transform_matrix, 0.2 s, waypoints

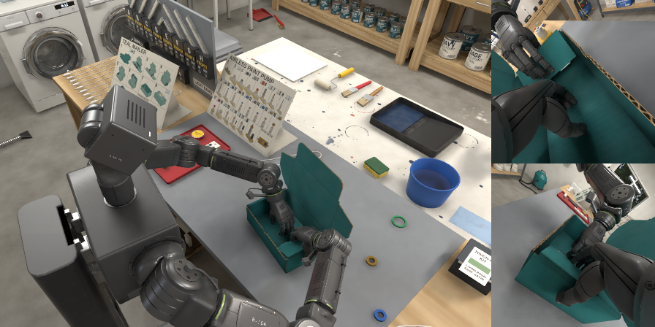R 502 -90 59, 1 13 -99, 5 99 13, 59, tips 13 5 105, 18 75 105, 3 77 105, -10 74 103, -23 75 92. L 504 39 18, -1 11 -99, -7 99 11, 36, tips 13 -15 104, 18 -64 106, 3 -64 105, -10 -64 102, -23 -66 92. Base. Camera 9 -597 1089, 36 62 -69, 86 -51 0
right matrix: -0.999 0.047 0.006 0.502 0.047 0.990 0.133 -0.090 0.000 0.133 -0.991 0.059; gripper: 0.059; thumb: 0.013 0.005 0.105; index: 0.018 0.075 0.105; middle: 0.003 0.077 0.105; ring: -0.010 0.074 0.103; little: -0.023 0.075 0.092
left matrix: -0.997 -0.073 -0.010 0.504 -0.073 0.991 0.109 0.039 0.002 0.109 -0.994 0.018; gripper: 0.036; thumb: 0.013 -0.015 0.104; index: 0.018 -0.064 0.106; middle: 0.003 -0.064 0.105; ring: -0.010 -0.064 0.102; little: -0.023 -0.066 0.092
base: 0.000 0.000 0.000

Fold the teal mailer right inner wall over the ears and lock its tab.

right matrix: -0.999 0.048 0.004 0.504 0.048 0.998 0.028 -0.093 -0.002 0.029 -1.000 0.047; gripper: 0.051; thumb: 0.013 0.010 0.105; index: 0.018 0.071 0.105; middle: 0.003 0.075 0.105; ring: -0.010 0.071 0.103; little: -0.024 0.073 0.092
left matrix: -0.997 -0.072 -0.013 0.504 -0.073 0.987 0.140 0.042 0.002 0.141 -0.990 0.003; gripper: 0.045; thumb: 0.013 -0.014 0.104; index: 0.018 -0.080 0.105; middle: 0.003 -0.065 0.105; ring: -0.010 -0.063 0.102; little: -0.023 -0.065 0.092
